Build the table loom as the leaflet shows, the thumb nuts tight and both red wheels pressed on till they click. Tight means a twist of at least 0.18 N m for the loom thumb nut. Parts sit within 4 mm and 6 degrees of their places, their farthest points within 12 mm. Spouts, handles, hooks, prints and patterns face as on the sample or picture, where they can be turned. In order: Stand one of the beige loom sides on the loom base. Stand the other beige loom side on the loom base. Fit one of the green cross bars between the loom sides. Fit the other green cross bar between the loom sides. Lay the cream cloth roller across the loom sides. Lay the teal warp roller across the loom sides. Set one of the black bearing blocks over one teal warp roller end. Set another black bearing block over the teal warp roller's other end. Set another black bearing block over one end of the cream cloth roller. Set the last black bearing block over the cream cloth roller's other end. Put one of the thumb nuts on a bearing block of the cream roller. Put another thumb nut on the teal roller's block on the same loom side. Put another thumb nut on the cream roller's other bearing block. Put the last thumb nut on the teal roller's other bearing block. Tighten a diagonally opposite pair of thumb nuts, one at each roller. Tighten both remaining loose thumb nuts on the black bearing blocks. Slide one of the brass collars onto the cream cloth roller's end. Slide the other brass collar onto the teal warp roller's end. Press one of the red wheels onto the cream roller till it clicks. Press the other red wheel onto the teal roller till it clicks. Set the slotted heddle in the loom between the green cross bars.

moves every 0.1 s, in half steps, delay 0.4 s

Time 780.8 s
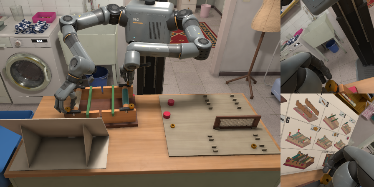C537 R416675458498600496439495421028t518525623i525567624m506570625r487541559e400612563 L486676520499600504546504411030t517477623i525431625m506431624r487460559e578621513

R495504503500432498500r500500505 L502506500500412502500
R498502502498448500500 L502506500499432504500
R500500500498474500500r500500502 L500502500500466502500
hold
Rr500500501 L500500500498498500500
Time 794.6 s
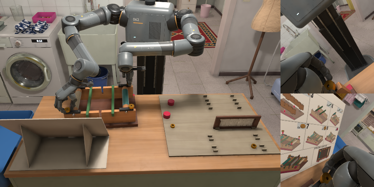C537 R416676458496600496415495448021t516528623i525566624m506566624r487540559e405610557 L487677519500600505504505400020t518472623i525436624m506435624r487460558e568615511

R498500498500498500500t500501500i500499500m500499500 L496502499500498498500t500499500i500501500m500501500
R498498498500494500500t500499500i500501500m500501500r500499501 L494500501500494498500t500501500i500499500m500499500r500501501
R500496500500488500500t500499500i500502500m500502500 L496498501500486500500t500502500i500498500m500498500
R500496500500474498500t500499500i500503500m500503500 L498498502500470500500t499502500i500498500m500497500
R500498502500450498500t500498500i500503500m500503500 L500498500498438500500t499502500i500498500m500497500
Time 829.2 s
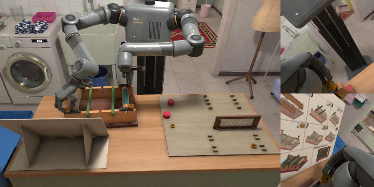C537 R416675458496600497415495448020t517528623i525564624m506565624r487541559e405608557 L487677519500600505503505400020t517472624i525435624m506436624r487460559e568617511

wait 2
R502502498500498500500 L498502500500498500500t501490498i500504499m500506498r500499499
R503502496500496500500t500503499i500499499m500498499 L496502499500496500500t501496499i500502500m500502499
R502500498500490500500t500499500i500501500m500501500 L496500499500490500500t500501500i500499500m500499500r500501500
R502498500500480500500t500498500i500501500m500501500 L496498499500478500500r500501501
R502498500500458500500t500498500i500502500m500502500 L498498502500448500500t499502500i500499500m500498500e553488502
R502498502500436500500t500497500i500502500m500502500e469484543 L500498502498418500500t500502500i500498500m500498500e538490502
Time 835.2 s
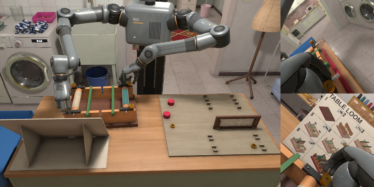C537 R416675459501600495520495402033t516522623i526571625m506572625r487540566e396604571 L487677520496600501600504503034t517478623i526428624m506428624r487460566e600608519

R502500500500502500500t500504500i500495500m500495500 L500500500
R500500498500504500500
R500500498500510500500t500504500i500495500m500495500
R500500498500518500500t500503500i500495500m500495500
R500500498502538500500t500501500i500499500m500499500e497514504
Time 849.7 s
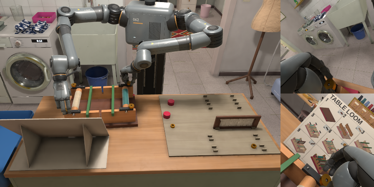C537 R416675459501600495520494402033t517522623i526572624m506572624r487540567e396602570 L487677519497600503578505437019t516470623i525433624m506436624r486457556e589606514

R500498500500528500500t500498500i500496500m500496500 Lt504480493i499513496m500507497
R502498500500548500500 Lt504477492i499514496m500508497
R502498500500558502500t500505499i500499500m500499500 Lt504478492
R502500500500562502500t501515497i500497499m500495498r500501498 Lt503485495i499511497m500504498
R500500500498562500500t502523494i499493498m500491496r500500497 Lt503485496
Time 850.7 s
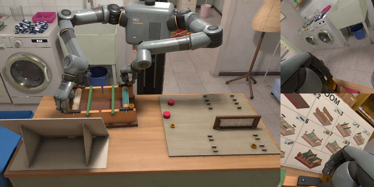C537 R416676459499600496458495409019t517529623i525563624m506565624r487540565e397605568 L487677519497600503578505437019t516470623i525433624m506436623r486457556e589606514

R500498500500540500500 Lt504479493
Ri499493498r500501497
Rt501515496i500496499m500490496
R500498502500500502500t500512497m500491497r500501498 Lt504485495i499511496m500504498
Ri500497499r500501498 Lt503487497i499510498m500503499
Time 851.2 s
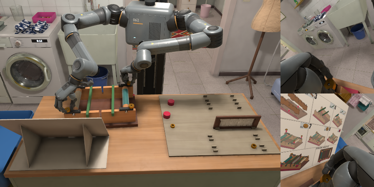C537 R416676458497600497416496445018t517529623i525562623m506565624r487540560e404608558 L487677519497600503578505437019t516470623i525433624m506436624r486457556e589606514

Rt500510497m500493497r500501499 Lt503488497
R500500500500498500500t500505499i500499500m500497499 Lt503484495i499511497m500505498
R500500498500496500500t501500500i500501500m500501500r500499501 Lt503487496i499510497m500504499
R502498500500490500500t500499500 Lt503485495m500504498
R502494502500482500500t500499500i500502500m500502500 Lt504483495i499511497m500505498
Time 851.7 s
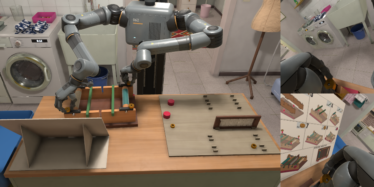C537 R416676458496600497415495448019t517528623i525562624m506565625r487542557e405608557 L487677519497600503578505437019t517470623i525433624m506436624r486457556e589606514

R502494502500454500500t500498500i500502500m500502500e473484533 Lt504481494i499512496m500506498
R502496502500422498500t500496500i500505500m500505500r500500501 Lt503485496i499510497m500504499
R499500504500406498500t499495500i501506501r500499504 Li499511496
R499498504500402500500r500499506 Lt503483494i499512496m500506497
R499498504498412500500i500503501r500499506e483474531 Lt504480493i499513496m500507497
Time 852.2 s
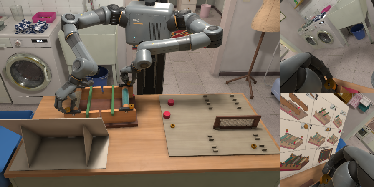C537 R416675458497600497422495437023t517526623i525564624m506567625r487541558e404608558 L487677519497600503578505437019t517470623i525433625m506436624r486457556e589606514

R501502504498428498500i500502500r500500505 Lt504481494i499512497m500506498
R501504504500438498500 Lt503485496i499510497m500503499
R499504504500454498500 Lt503484495i499511496m500504498
R502498500500478500500r500500501 Lt504482494i499513496m500506497
Rt500501500 Lt504479493m500507497
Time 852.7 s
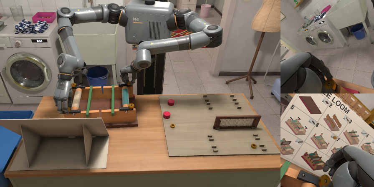C537 R416675459499600495494495400033t517521623i526571625m506572625r487540564e396603570 L487677520497600503578505437019t517470623i525433624m506437623r486457556e589606514

R500498500500500500500 Lt503485495i499511497m500504498
R500500502 Lt503483495i499512497m500505499
Lt504480494i499513496m500506498
Rt500505500i500495500m500494500 Lt504476491i499516495m500509497
R500500502500502502500 Lt504482495i499512497m500505498
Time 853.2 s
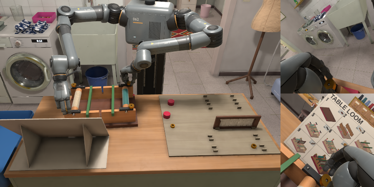C537 R416675459501600495521495402034t517521623i526572625m506572625r487540566e397601570 L487677519497600503578505437019t517470623i525433624m506437623r486457556e589606514

R500500502498506502500m500494500
R500500500498512500500t500499500i500495500m500496500e502492500 Lt504481494i499513496m500506498
R502500500500524500500t500504499i500498500m500497499 Lt504479492i499514495m500507497
R502498498500542500500t501512497i500496498m500495497r500500498 Lt504480493m500506497
R500498498500556500500t501512498i500497499m500496498r500500497 Lt504481494i499513496m500506498
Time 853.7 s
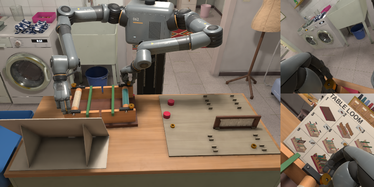C537 R416676459500600495519495402026t517525624i525568625m506567625r487540566e396601570 L487677519497600503578505437019t517470623i525433624m506436624r486457556e589606514

R500498498498560500500t502512497i500496499m500495498
R502496498498560502500t502513497i500495499m500494498r500500497 Lt504479493i499514496m500506498
R500498500498562500500t502516496i500494498m500493497r500500497
R500498498498562500500t502518495i499493498m500491497
R500496498500560500500t502520494i499492497m500490496r500500497 Lt504480493i499513496
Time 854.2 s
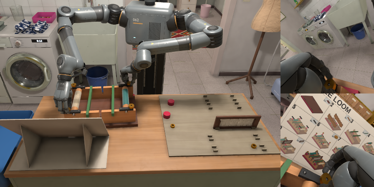C537 R416676459499600495483495402022t517527623i525565624m506565624r487540564e397601570 L487677519497600503578505437019t517470623i525433624m506437624r486457556e589606514

R500496500500560500500t502521493i499491497e529506459
R498498500500560500500t502522493i499490497m500488495r500501497 Lt504481494
R498498500500546502500
R500496500500522502500
Rt506523493r500501499
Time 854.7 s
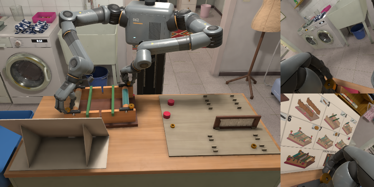C537 R416676459497600496432495427020t517528623i525564624m506565624r487540560e400605563 L487677519497600503578505437019t517470623i525433624m506437624r486457556e589606514

R500498502500498500500
hold
Rt507523493r500501499
hold
hold
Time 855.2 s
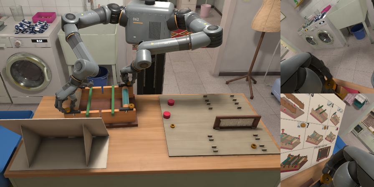C537 R416676458496600497415495447020t514527623i525563624m506565624r487541558e405607557 L487677519497600503578505437019t517470623i525433624m506437624r486457556e589606514

R500498500498498500500t504513497i500495499m500494498
R500496498498496500500t500501500i500499500m500499500
R500494498500490500500t500499500i500501500m500501500r500499501
R500492500500480500500t500499500i500502500m500502500 L500500502
R500496502500450500500t500499500i500503500m500502500 Lt503482494i499512496m500505498
R499500504500418500500t500499500i500503500m500503500
R499502506500404498500t501496499i500505500m500505499r500499503e465482554
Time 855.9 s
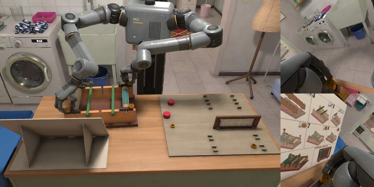C537 R416676458496600496417495444021t514527623i525564624m506565625r486543557e405607557 L487677519497600503578505437019t517470623i525433624m506437624r486457556e589606514

R499500504500404498500t502496500m500505500r500499505 Lt504481494i499513496m500506498
R502500502500418500500t502498500i500504501r500499506e489474522 Lt504479493m500506497
R501506504500434500500r500500506
R499504504500442498500 Lt503486496i499510497m500503499
R499504504500458498500r500500503
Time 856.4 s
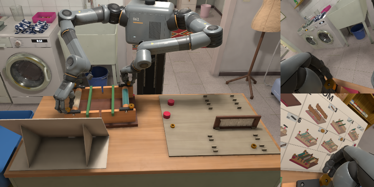C537 R416675459498600495459495409029t515523624i525568624m506569625r487541558e398604567 L487677519497600503578505437019t517470623i525433624m506437624r486457556e589606514

R502500502498480500500 Lt503483495i499511497m500504499
Lt503485496i499510497m500503499
hold
Rt500501500i500498500m500499500 Lt503486496
R500500500502502500500t500506500i499494500m500493500
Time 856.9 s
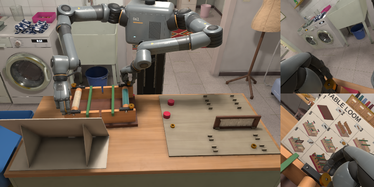C537 R416676459501600495519495402034t516521624i526572625m506572625r487541566e397599569 L487677519497600503578505437019t517471623i525433624m506436624r486457556e589606514

Rt500511500i499494500m500489500
R502498500i499493500m500494500
R502498502500502500500t501500500i500496500m500499500
R500498502500504500500t502511497i499494498m500494497r500500499 Lt503484495m500504498
R500500500500504500500t503523492i499489496m500487494r500500497 Lt503482494i499512496m500505498
R500500500500508500500t502522493i499490496m500488495e502492498 Lt503486496i499510497m500503499
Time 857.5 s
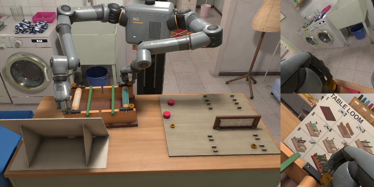C537 R416676459501600495520495402025t516526624i525567625m506567625r487540567e397600569 L487677519497600503578505437019t517471623i525433624m506436624r486457556e589606514

R500498500500514500500t502522493i499489497m500487495r500500497 Lt503484495i499511497m500504499
R502496500500524500500r500500497 Lt504480494i499512497m500505498
R500496500500532500500 Lt504478492i499514496m500507497
R500498500498536500500t503522493r500500497 Lt503480494i499513496m500506498
R500498498498538502500 Lt503485496i499511497m500503499
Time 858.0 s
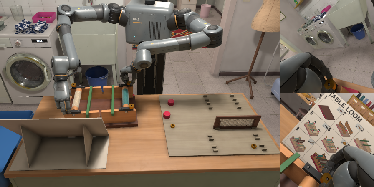C537 R416676459501600495516495401019t517528623i525563624m506565625r487540564e397599569 L487677519497600503578505437019t517471623i525434624m506437623r486457556e589606514

R500498498500540500500t503521493m500488495r500500497 Lt503483495m500504499
R500498500500540500500 Lt504481494i499513496m500505498
R500498500500540500500t503520494i499491497m500489496r500501498 Lt504479493m500506498
R500498500500538500500 Lt503483495i499511497m500504498
R500498500500528500500 Lt503486496i499510497m500503499
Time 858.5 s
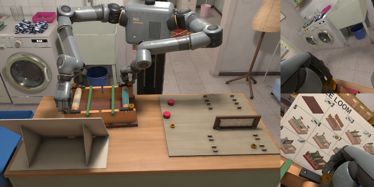C537 R416676459499600495487495401019t516528623i525563625m506565625r487540560e397600569 L487677519497600503578505437019t517470623i525433624m506437624r486457556e589606514

Rr500501499 Lt503484495i499511497m500504499
Lt503481494i499512496m500505498
Rt504523493i499490497m500487495r500501499 Lt503480494i499513496m500506498
Rt504524491i499489496 Lt504478493i499515496m500508497
Rt502512497i500495499m500494498
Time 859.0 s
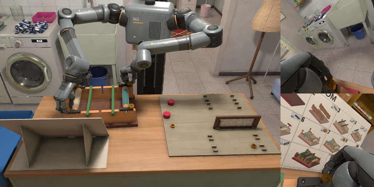C537 R416676459498600496454496411019t516528623i525563625m506565625r487541558e399603566 L487677519497600503578505437019t517471623i525433624m506437624r486457556e589606514

R502498500498498502500t500499500i500501500m500501500 Lm500507498
R502496500498492502500t500499500
R500496502500486500500t500499500i500502500m500502500e496490507 Lt503480494i499513496m500506498
R500498502500466500500t500499500i500502500m500502500 Lt503481494m500505498
R500498502500440500500t500497500i500503500m500503500 Lt503483495i499512496m500504498
R499500504502432498500t501494500i501507500m500505500r500498504e496478511 Lt503484495
R499500504500438498500t501495500m500504499r500498506 Lt503484496i499511497
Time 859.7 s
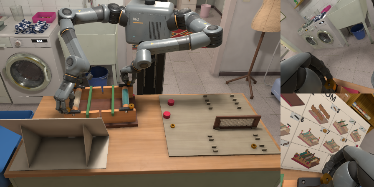C537 R416676459498600495456494410023t515526624i525564625m506566625r486542557e398603566 L487677519497600503578505437019t517471623i525434625m506437624r486457556e589606514

R499500504500444500500t501498500r500498507 Lt503487497i499509497m500502499
R499500504500462500500r500500506e506488491 Lt503488497
R502498500500484500500r500500504 Lt503486496
Rt500501500r500500503 Lt503484496i499510497m500503499
R500500502 Lt503481494i499512496m500505498
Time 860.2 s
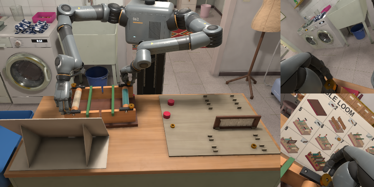C537 R416676459500600495503495400033t516521624i526570625m506571625r487541560e397598569 L487677519497600503578505437019t517471623i525434624m506437624r486457556e589606514

Rt500502500i500498500m500499500 Lt503479494i499513496m500506498
Rt500507500i499494500m500494500
R500502500500502500500t500511500m500489500 Lt504480494
Rt500505500i499494500m500493500 Lt504481494
R502500500498502500500t500499500i499494500m500498500
R502500500500504500500t501509497i500495498m500497498r500500499 Lt503483495i499512497m500505499
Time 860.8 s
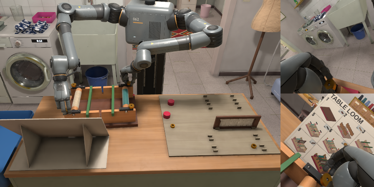C537 R416676459501600495521495402034t516522624i526571625m506572624r487540567e398597568 L487677519497600503578505437019t517471623i525434624m506437624r486457556e589606514

R500502502500506500500t503522493i499491497m500491496r500500497 Lm500504499
R500500500500508502500t504529490i499490496m500489495 Lt503485496i499511497m500503499
R500498500500514502500t503523493i499491497m500491496r500500497
R500498498500524500500t504523493i499489497m500489496r500500497 Lt503486496
R500498498498534500500t505526491i499488496m500488495r500500497 Li499510497
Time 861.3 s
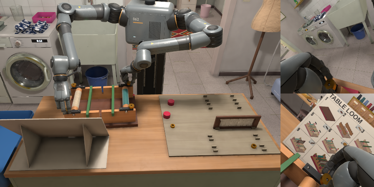C537 R416676459501600495518495402023t516525624i525564625m506565625r487540567e398597568 L487677519497600503578505437019t517471623i525434624m506437624r486457556e589606514

R500498498498538500500t505530489i499486495m500486494r500500497
R500498500498540500500t505526491i499489496m500488495r500500497
R500498500500540500500t505525492
R498498500500540500500t507528490i499488496m500487494r500501497e506502489
R498498500498538500500t507531488i499487496m500485494
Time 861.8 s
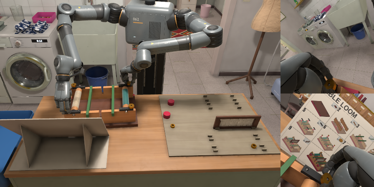C537 R416676459499600495500495400020t515528623i525564624m506565624r487540562e397598569 L487677519497600503578505437019t517471624i525434624m506437624r486457556e589606514

R498498500500538500500t508532488
R496498499500528500500t507532487i499487496m500483493r500501499
Ri499488496r500502499
R496498501500504500500t507530488i499489496m500484493
Rt507529489i499490496
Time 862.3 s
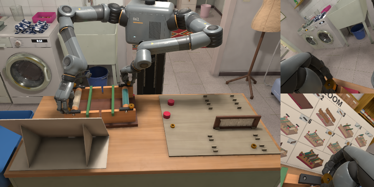C537 R417676459498600494465494407018t515529623i525562624m506565624r487541558e398600567 L487677519497600503578505437019t517471623i525433624m506437624r486457556e589606514

Rt507527490i499491497m500485494
Rt506526491m500486494
Rt506525491i499492497
Rt506524492
R496498501500502500500m500487495
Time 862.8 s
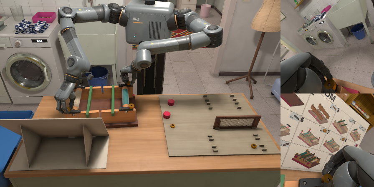C537 R417676459498600495453495412017t515529623i525561624m506565624r486543556e399601565 L487677519497600503578505437019t517471623i525433624m506437624r486457556e589606514

R496498501500504500500
R496498501500518500500
R496498499500534500500
R496498499500530500500
hold
Rt506526491m500486494
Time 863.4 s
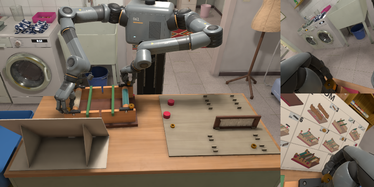C537 R417676459498600495450495413018t516529623i525561624m506565624r486543556e399601565 L487677519497600503578505437019t517471623i525433624m506437624r486457556e589606514

R495498503500502502500
hold
hold
R496496499500498500500t506523492i499494498m500487494
R498494500502496498500t503511497i500497499m500494498
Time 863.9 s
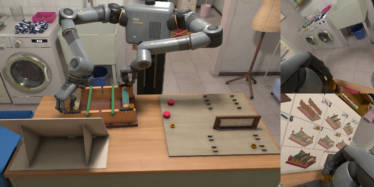C537 R417676458497600495437495422018t515529623i525560624m506565625r486543556e401602562 L487677519497600503578505437019t517471623i525433624m506437624r486457556e589606514

R498494500502490498500t500499500i500501500m500501500
R498492502500478500500e494486511
R498494502500446500500t500499500i500502500m500502500 Lt502485496i499511497
R498494502500416500500t500499500i500502500m500502500
R497500505500420500500t499498499i500504500m500504500e487480526
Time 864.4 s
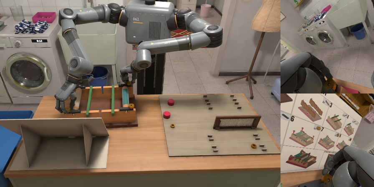C537 R417676458497600496439495421019t515528623i525561624m506565625r486543556e401602562 L487677519497600503578505437019t517471623i525433624m506437624r486457556e589606514

R495502505500436498500t499495499i501507500m500505500r500498504
R499504504500444498500i501508501r500497506
R501504504500450500500t501498501r500498507 Lt503488497i499510497m500503499
R502500502500470500500t501500501r500499506e506492493 Lt503486496m500504499
R502498500500490500500r500500505 Lt503485496i499511497
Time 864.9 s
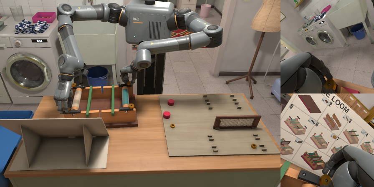C537 R416676459499600495491495401027t516524623i525565624m506569625r486543556e398598568 L487677520497600503578505437019t516471623i525434624m506437624r486457556e589606514

hold
hold
hold
hold
R500500502t500507500i499494500m500494500
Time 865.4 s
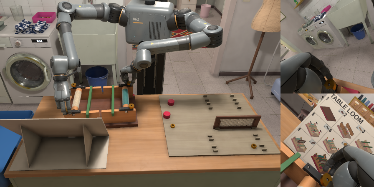C537 R416676459501600495520495402034t516521624i526572625m506572625r487540566e399595568 L487677519497600503578505437019t517471623i525434624m506437624r486457556e589606514

R500500502498502498500t500511500m500489500
Rt500506500i499494500m500493500
R500500500500502500500t501500500i499494500m500494500
R500500500500504500500t501508498i500496499m500497498 Lt502486496i499510497
R500500500500506500500t502521494i499492497m500491496r500500498
R500500500500510500500t503531488i499488495m500487493r500500497
R500498500500518500500t503532487i499487495m500486493
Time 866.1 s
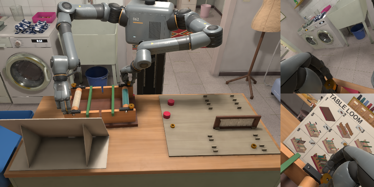C537 R416676459501600495519494402023t516527624i525566625m506566625r487540567e398595568 L487677519497600503578505437019t517471623i525434624m506437624r486457556e589606514

R498498498500532500500t503525491i499490497m500487495r500500497
R498498498500544502500t503522492i499491497m500487495r500500497
R498498498500548502500t505525491i499490497m500486494e501508496
R496498497498550500500t507528490m500484493r500500497
R496498499498552500500t509530489i499491497m500483493
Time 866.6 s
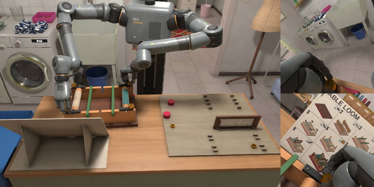C537 R417676459501600495507495400018t515529623i525562624m506566625r487540564e398595568 L487677519497600503578505437019t516471623i525434624m506437624r486457556e589606514

R496498499500548500500t510529489m500484493r500501497
R496498499500530500500t510528490i499493497
R496498501500512502500t511527491i499494498m500484494r500501498
hold
Rt512525492m500485494r500501499
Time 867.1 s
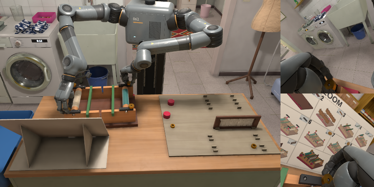C537 R417676459499600495464495407018t511529623i525560624m506566625r487540560e399598567 L487677519497600503578505437019t516471623i525434624m506437624r486457556e589605514

R500500502500500500500i500495498r500501499
Rt512525492
Rt512525492
hold
R500500500500500500500
